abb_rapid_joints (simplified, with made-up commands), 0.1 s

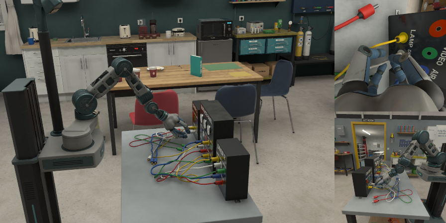R joints -79 60 47 110 15 -24 63, 638 265 59, 77 1 -64, 47 -70 54, 23, tips 0 -29 158, 6 0 158, 0 13 158, -27 0 158. Torso joints 589. Base. Camera 347 -1525 862, 9 93 -35, 99 -11 -3
MoveAbsJ [-79.2,60.3,46.9,109.8,15.0,-24.4,63.0], v10, fine, tool0;
g_MoveTo 22.9;
Set_thumb [0.0,-28.6,157.6];
Set_index [6.3,0.0,158.0];
Set_middle [0.0,13.3,158.2];
Set_ring [-26.8,0.0,157.6];
Set_torso [588.5];
Set_base [0.0,0.0,0.0];

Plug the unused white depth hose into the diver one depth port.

MoveAbsJ [-76.6,59.6,47.0,108.6,12.3,-24.2,59.5], v150, fine, tool0;
g_MoveTo 0.0;
Set_thumb [0.0,-16.8,152.9];
Set_index [-6.9,0.0,147.4];
Set_middle [0.0,-3.0,148.1];
Set_ring [-10.3,0.0,149.9];
